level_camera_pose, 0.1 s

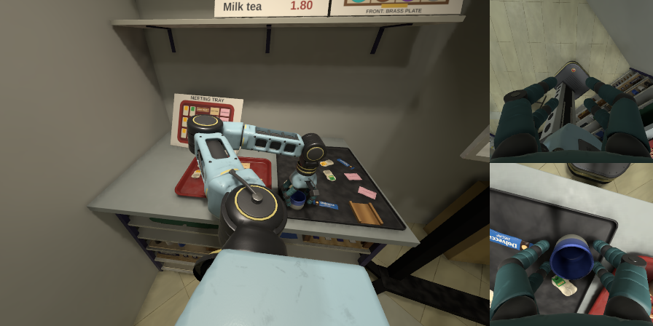R 196 471 409, 0 100 0, -99 0 -12, 61, tips 19 -39 131, 19 39 131, -19 39 131, -19 -38 131. L -247 244 -348, 0 100 0, -63 0 78, 40, tips 19 28 131, 19 -28 131, -19 -28 131, -19 28 131. Base. Head -83 37. Camera 1314, 0 60 80, 100 0 0
R549618352500600500401500488061t500500500i500500500m500500500r500500500 L438561163500600500437500578040t500500500i500500500m500500500r500500500 B500500500 E500500

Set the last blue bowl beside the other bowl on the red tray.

R549618352500600500401500488051t500505500i500495500m500495500r500505500 Li500500501m500500501r500500501
